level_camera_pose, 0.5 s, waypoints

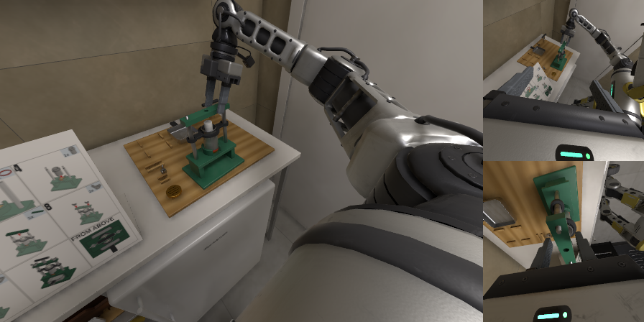R -78 230 480, -24 94 -23, 71 0 -70, 45. L -371 -93 9, 45 49 75, 86 0 -51, 110. Base. Head -42 43. Camera 465, 0 68 73, 100 0 0
R481558370476594477571500430045 L407477252545549575586500449110 B500500500 E500500

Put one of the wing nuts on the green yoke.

R466551371478597493578513439045
